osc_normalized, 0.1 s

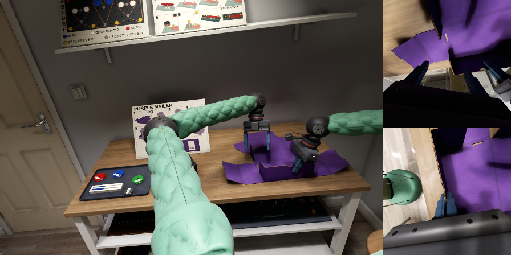R 731 -71 57, -3 34 -94, 99 11 1, 3. L 819 70 119, -50 3 -87, -33 -93 15, 86. Base. Camera -25 245 675, 88 12 -45, 8 -99 -11

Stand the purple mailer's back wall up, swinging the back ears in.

[-0.001, -0.002, 0.001, 0.000, 0.000, 0.000, 1.00, 0.043, 0.002, 0.004, -0.051, -0.059, -0.139, -0.56, 0.000, 0.000, 0.000]
